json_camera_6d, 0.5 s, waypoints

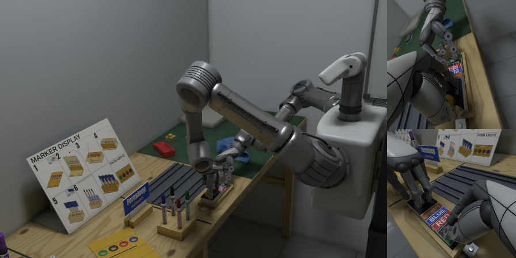R 116 211 1758, 0 95 -32, -100 1 5, 1, tips 16 38 134, 17 63 136, 7 47 80, -11 44 72. L 71 238 1655, 6 92 38, -20 39 -90, 40, tips 14 -21 133, 27 -78 136, 7 -77 136, -11 -44 70. Base. Camera 916, -3 -92 -39
{"right": {"position": [0.116, 0.211, 1.758], "rotation": [-0.052, -0.324, -0.945, -0.999, 0.013, 0.051], "gripper": 0.001, "thumb": [0.016, 0.038, 0.134], "index": [0.017, 0.063, 0.136], "middle": [0.007, 0.047, 0.080], "ring": [-0.011, 0.044, 0.072]}, "left": {"position": [0.071, 0.238, 1.655], "rotation": [0.978, 0.024, -0.206, -0.199, 0.388, -0.900], "gripper": 0.040, "thumb": [0.014, -0.021, 0.133], "index": [0.027, -0.078, 0.136], "middle": [0.007, -0.077, 0.136], "ring": [-0.011, -0.044, 0.070]}, "base": [0.000, 0.000, 0.000]}

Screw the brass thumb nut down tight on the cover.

{"right": {"position": [0.116, 0.213, 1.758], "rotation": [-0.053, -0.325, -0.944, -0.999, 0.012, 0.052], "gripper": 0.000, "thumb": [0.017, 0.041, 0.134], "index": [0.017, 0.063, 0.135], "middle": [0.007, 0.047, 0.080], "ring": [-0.011, 0.044, 0.071]}, "left": {"position": [0.061, 0.238, 1.657], "rotation": [0.997, -0.017, -0.074, -0.062, 0.391, -0.918], "gripper": 0.036, "thumb": [0.014, -0.024, 0.134], "index": [0.026, -0.077, 0.135], "middle": [0.007, -0.076, 0.135], "ring": [-0.011, -0.043, 0.072]}, "base": [0.000, 0.000, 0.000]}
